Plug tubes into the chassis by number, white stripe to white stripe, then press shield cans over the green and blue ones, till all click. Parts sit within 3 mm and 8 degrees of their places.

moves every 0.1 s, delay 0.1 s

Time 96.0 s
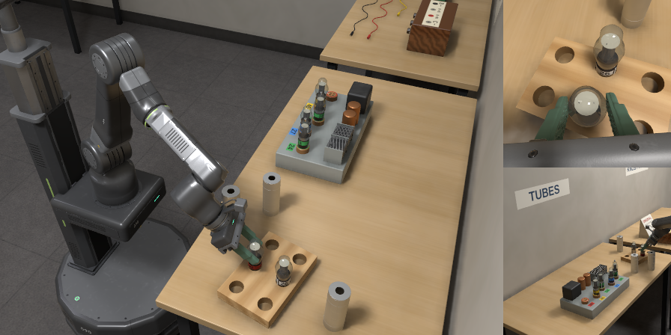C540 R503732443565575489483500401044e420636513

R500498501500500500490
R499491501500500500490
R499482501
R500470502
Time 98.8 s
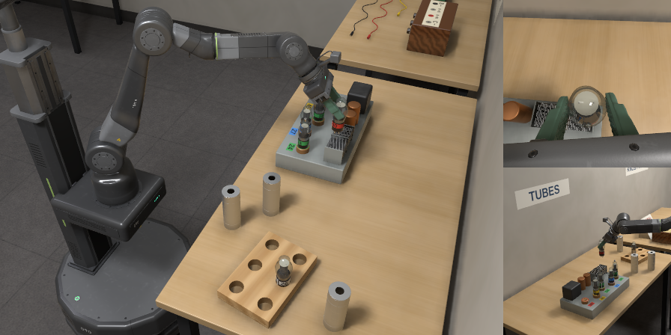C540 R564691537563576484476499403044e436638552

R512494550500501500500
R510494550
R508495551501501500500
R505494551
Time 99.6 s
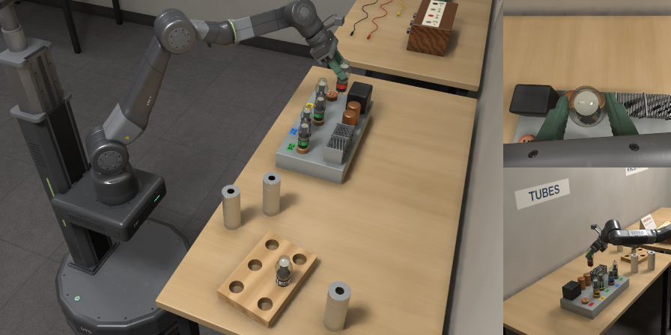C540 R572687583563575481472500404044e446647572

R501497551500501500500
R501503548
R501511545
R500520538500501499500
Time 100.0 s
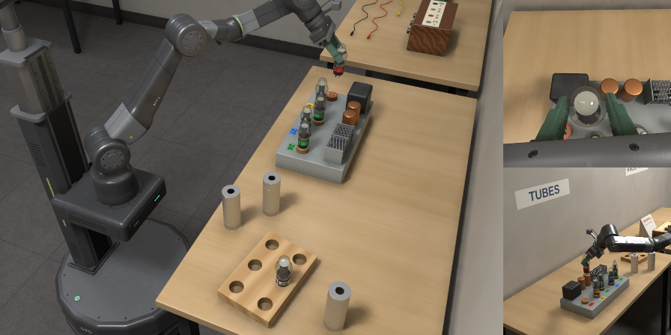C540 R573687606562576480471499404044e452657585

R500528530
R500532520
R499534512
R498529506
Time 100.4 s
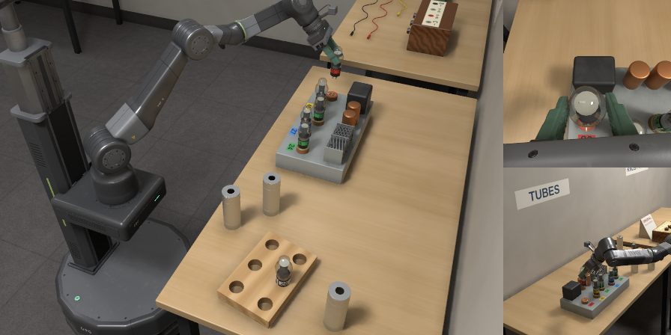C540 R573699620563575479469499405044e454664593

R499522502
R499515500
R499510500
R498504500
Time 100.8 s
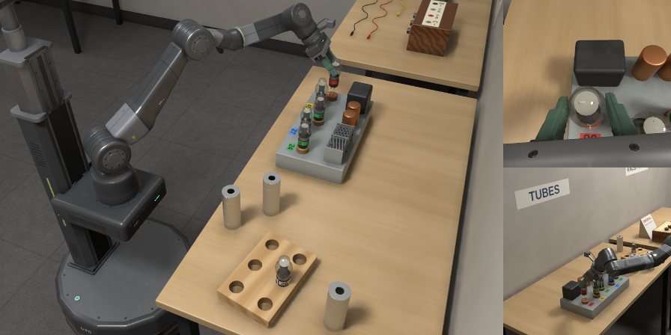C540 R573710622563575480470500405044e454664593

hold
hold
hold
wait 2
R498498498
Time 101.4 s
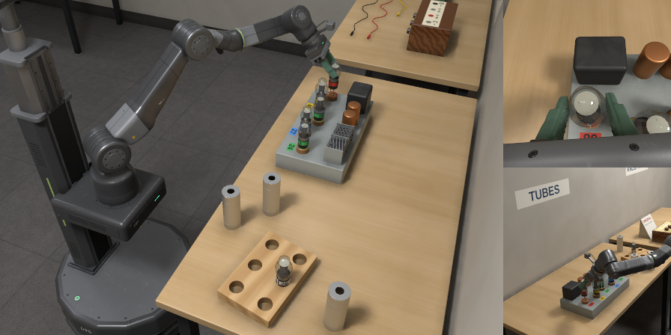C540 R573711622563575480470500405044e454664593

R498498497
hold
hold
hold
R498500500
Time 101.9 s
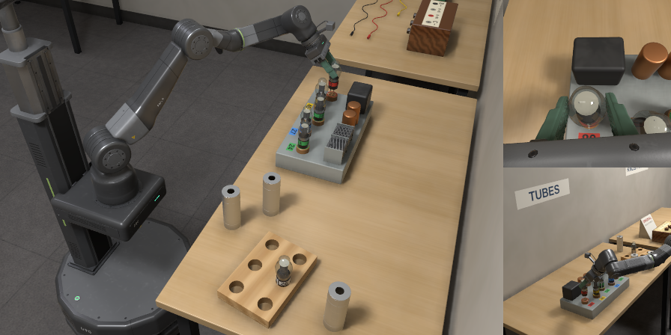C540 R573711622563575480470500405044e454664593

R498502500
R499503499500501500500
R499504499
R499505499
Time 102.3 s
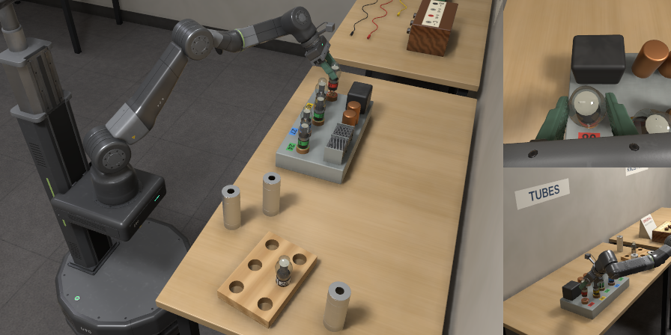C540 R573712622562575479469500405044e454664593

R499504500
R499504500
R498504499
R498504499
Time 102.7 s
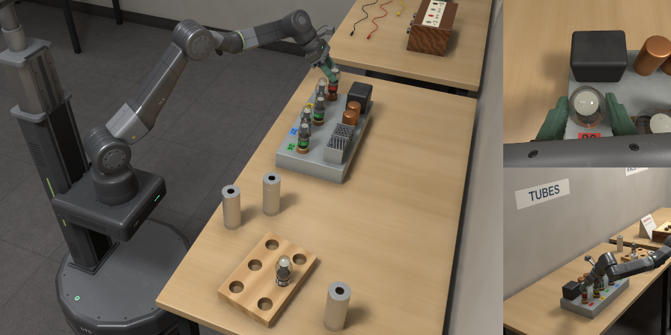C540 R573715622562575479469499405044e455665593

R499503499
R499505499
R499506499
R499506499
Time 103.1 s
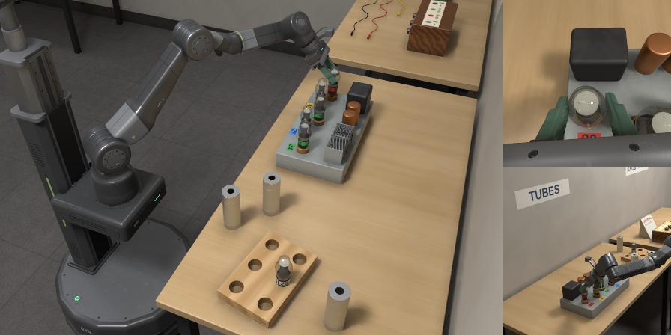C540 R573717622563575479469500405044e454665593

R499506499
R499508499
R500510499
R500512499
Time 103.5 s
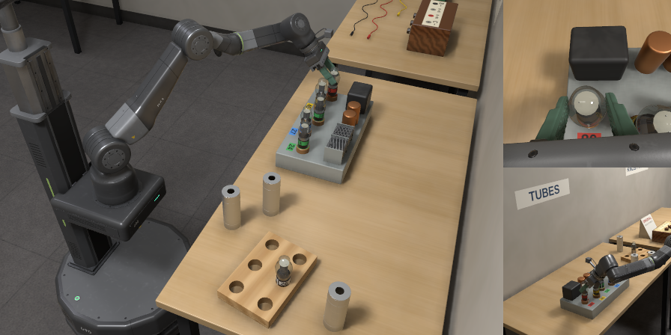C540 R573717622563575479469500405044e454665593

R501513499
R501512499
hold
R500510499
R500507499
R499505499
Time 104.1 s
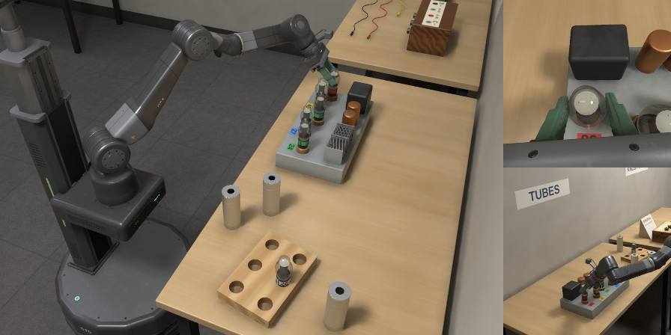C540 R573718622563574479469500405044e455665594

R499502499
R499500499
R499498499
hold
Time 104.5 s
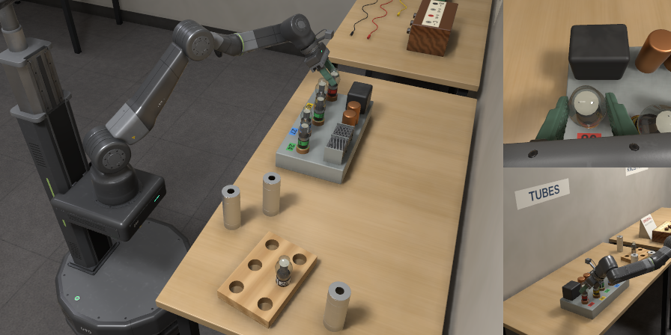C540 R573718622563575479469499405044e455665594

R498497499
hold
hold
R498498499500500500524
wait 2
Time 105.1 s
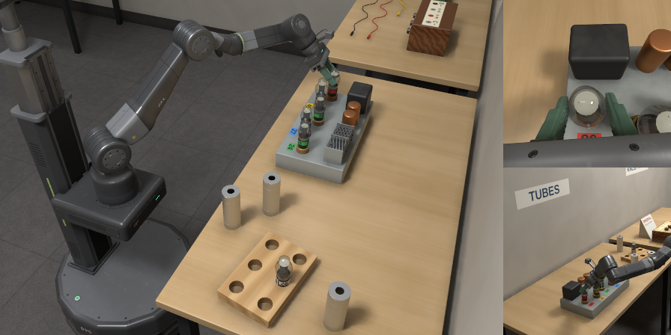C540 R573718622562575479469500405044e455665593

hold
hold
hold
R498497500
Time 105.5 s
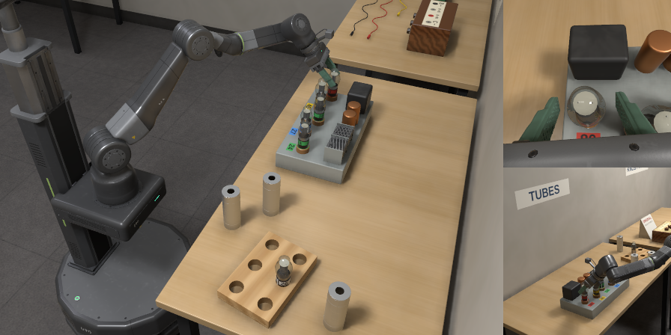C540 R573718622562575479469499405068e455665593

R495489501
R492478501501500500500
R488468498
R486463489
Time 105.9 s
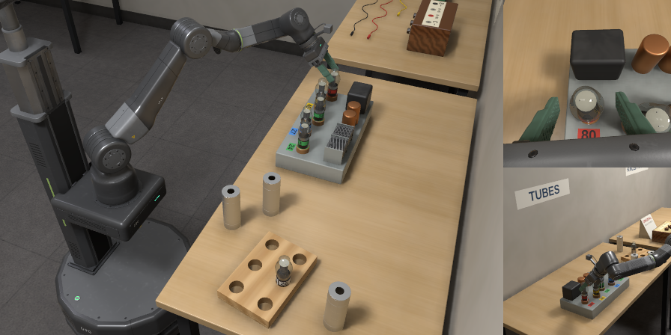C540 R571712622562576480469500405068e453663593

R487468473500501500500
R489479458500503500500
R492491450500503500500
R494498446500503500500
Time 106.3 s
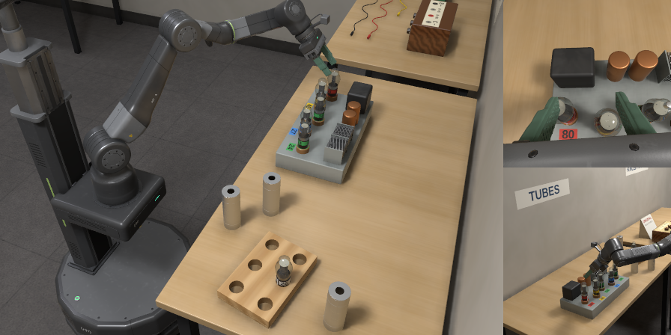C540 R566700608562575478466500406068e447653586

R495501445500503501500
R495501445500503501500
R495501445500503500500
R495501445500503500500
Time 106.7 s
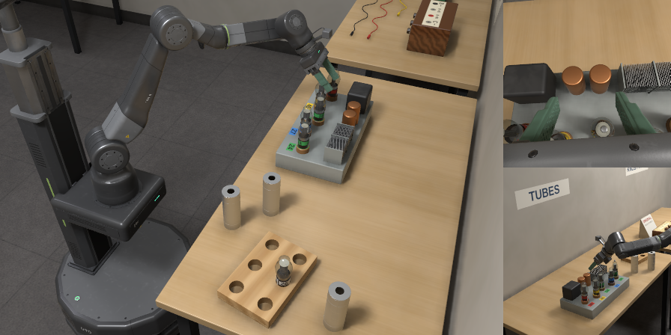C540 R565701584560576476462500407068e443646574

R495501446500503500500
R494501446500503500500
R493500446500503500500
R493501445500503500500
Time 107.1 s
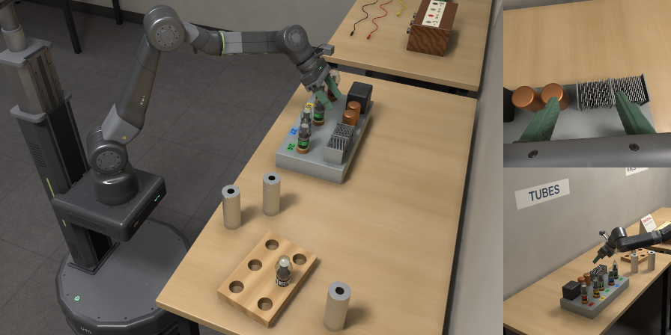C540 R563702560559576473458500409068e439641563

R493501445500503500500
R492501446500503501500
R492501446500503500500
R491501446500503500500
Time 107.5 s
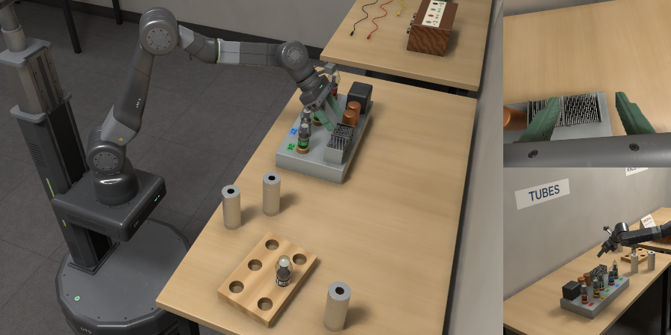C540 R561703535557577471455500411068e438639554

R490501446500503500500
R490501446500503500500
R490501446500503500500
R489501446499503500500
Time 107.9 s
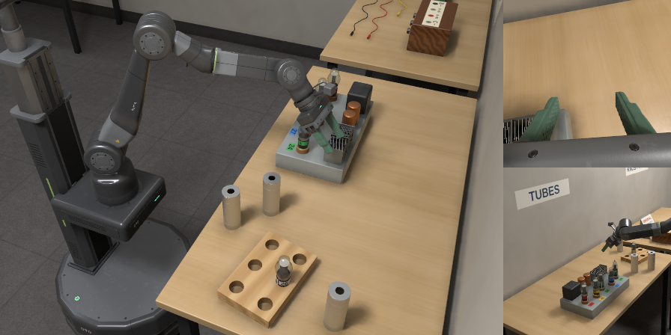C540 R557704511556577469451501413068e436638546

R488501447499503501500
R488501447500504501500
R488501447500504500500
R487501447500503500500
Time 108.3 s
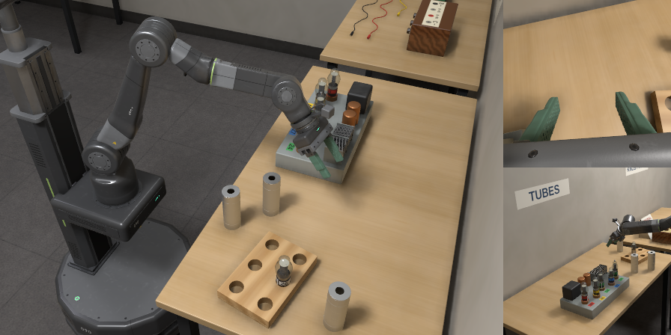C540 R553705487554577466446500416068e437638538

R486501447500503500500
R486501447500503500500
R485501448500503500500
R485501448500503500500
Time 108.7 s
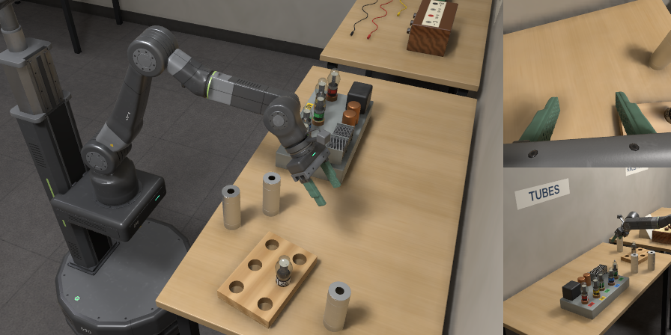C540 R547706463552577464443500418068e438640529

R485501448500503500500
R485501448500503500500
R485502448499503500500
R486503449499503500500
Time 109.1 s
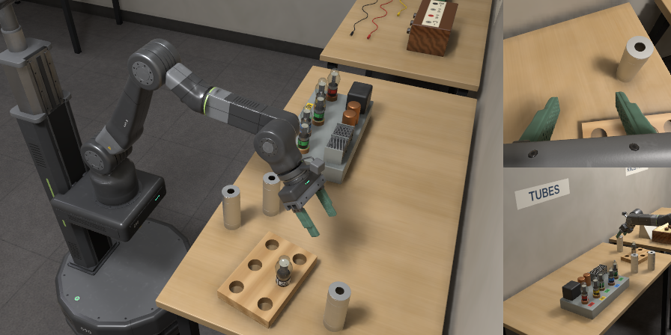C540 R541707440550578462439501420068e440643519

R488505452500503500500
R490508459
R493510471500502500500
R496510482
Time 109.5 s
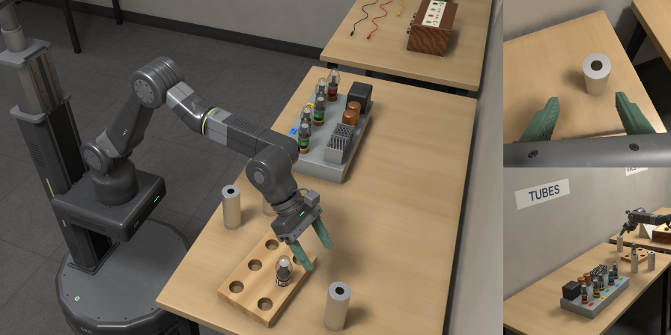C540 R537710419549578461437501422068e443649508

R499509491
R500506496
R500503500
hold
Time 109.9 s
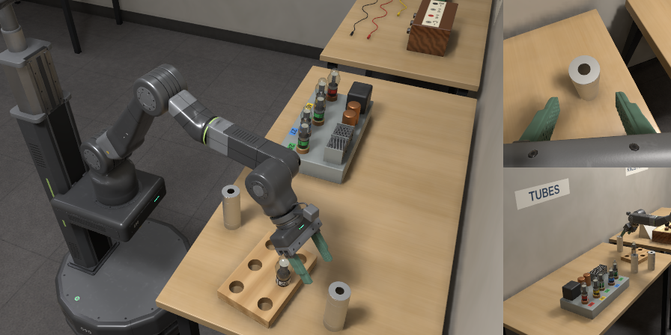C540 R537714415549578460436501423068e444652504

hold
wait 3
R500499502
hold
R500499502
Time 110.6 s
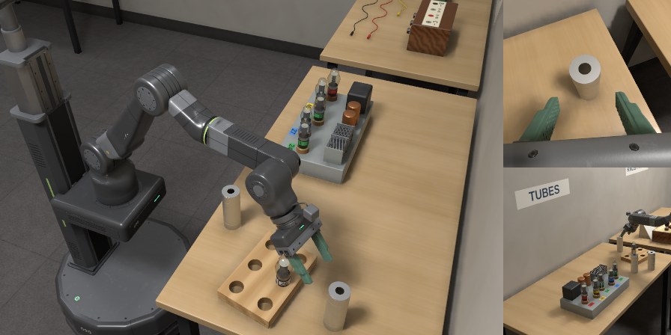C540 R537714416549578460436500423068e444652504

hold
hold
R503504498
R507509494
R512516489
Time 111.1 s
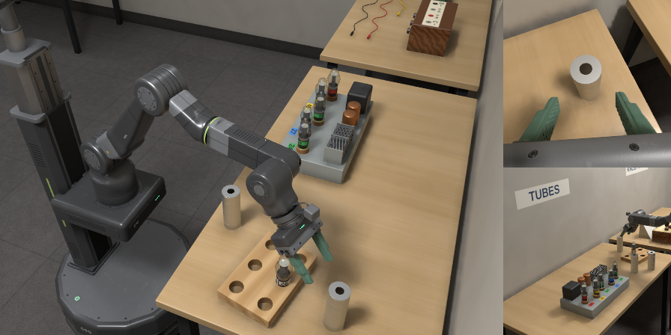C540 R538715416549578460436500423068e445653504

R515520487
R516521487
R514518488499500500500
R511514491
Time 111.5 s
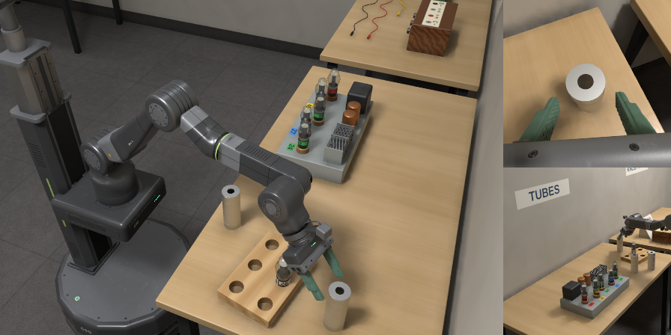C540 R544723410548578460436500423068e452662499

R508511494
R506507496
R504504497
R501501499
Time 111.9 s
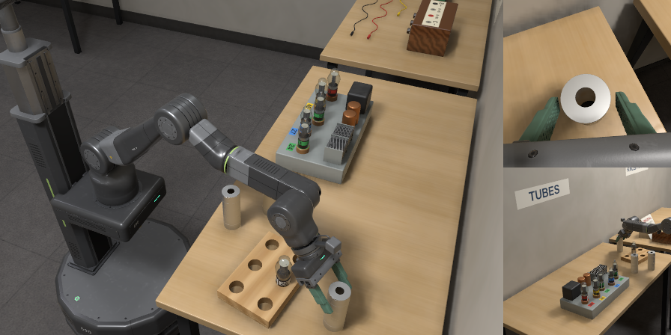C540 R549729406548578460436500423068e456668496

hold
hold
R500499501
R500499501500500500460
R500499501500500500460
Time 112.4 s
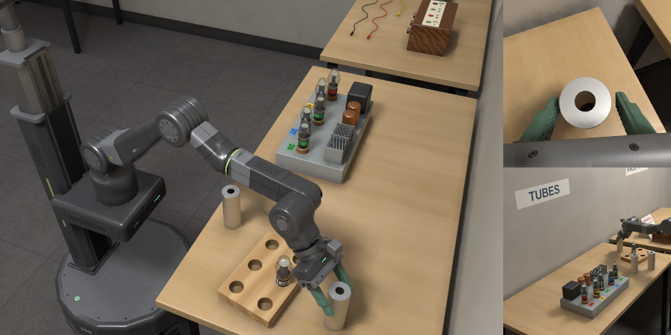C540 R549729406548578460436500423068e457669495

R499499501500500500460
R499499501500500500460
R499499501500500500490
R499499501500500500490
R499498501500500500490
R499490501
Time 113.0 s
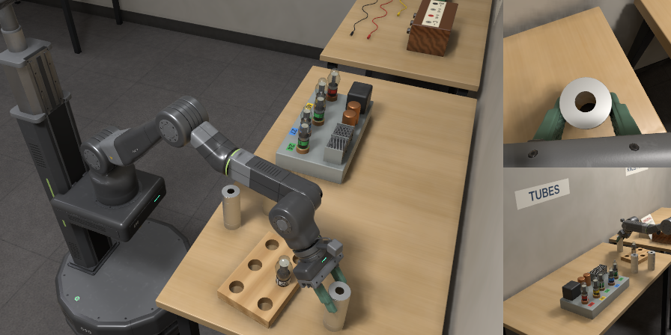C540 R549729406548578460436500423047e457669495

R500480502
R499468508500499500500
R499459517500498500500
R499460530500496500500
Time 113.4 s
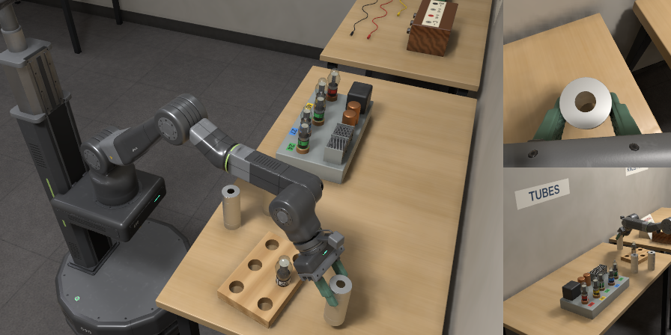C540 R549722407548578460436500423047e456667496

R499467541500494500500
R499475548500492500500
R499481551500492500500
R499485553500492500500
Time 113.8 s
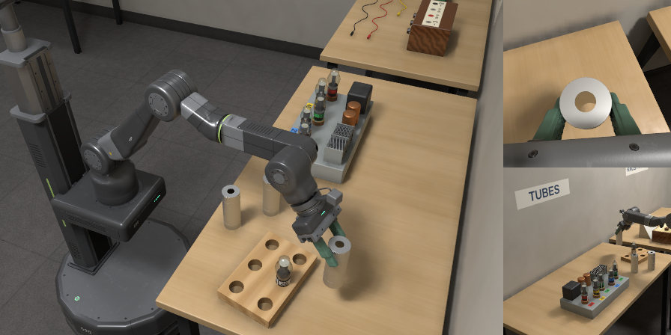C540 R549707424552578464443500418047e449655506

R499485554500492500500
R499484553500492500500
R499485553500492500500
R499485553501492500500
